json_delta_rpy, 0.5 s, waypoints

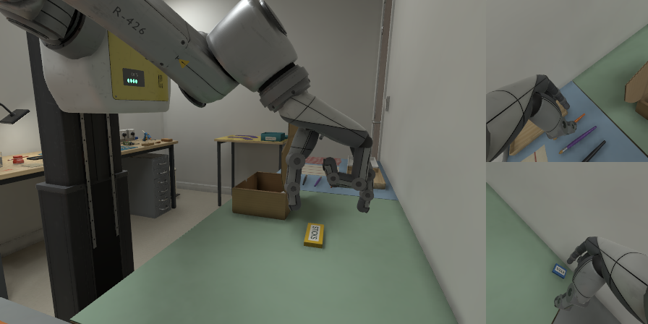R 624 -244 219, 0 0 -100, 97 25 0, 50, tips 11 5 134, 16 96 136, 7 47 80, -11 44 71. L 505 632 220, -3 -14 -99, -98 18 0, 16, tips 15 -28 134, 16 -74 135, 7 -47 80, -11 -43 71. Base. Camera 645 -631 344, -35 92 -19, 94 35 0

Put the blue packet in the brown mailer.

{"right": {"position": {"x": -3.5, "y": 1.7, "z": 2.7}, "rotation": {"roll": -0.1, "pitch": 0.0, "yaw": 0.0}, "grip": 0.49, "thumb": {"thumb_x": -0.2, "thumb_y": -0.5, "thumb_z": 0.0}, "index": {"index_x": 0.0, "index_y": 0.2, "index_z": 0.0}, "middle": {"middle_x": 0.0, "middle_y": 0.5, "middle_z": -0.6}, "ring": {"ring_x": 0.0, "ring_y": 0.5, "ring_z": -0.3}}, "left": {"position": {"x": -3.6, "y": 1.9, "z": 0.7}, "rotation": {"roll": -0.1, "pitch": -0.1, "yaw": 0.0}, "thumb": {"thumb_x": -0.3, "thumb_y": -0.2, "thumb_z": 0.0}, "index": {"index_x": -0.8, "index_y": 0.0, "index_z": -0.3}, "middle": {"middle_x": 0.4, "middle_y": -0.3, "middle_z": 0.2}, "ring": {"ring_x": 0.0, "ring_y": -0.4, "ring_z": -0.4}}, "base": {"forward": 15.5, "left": -7.6, "turn_left": 0.0}}
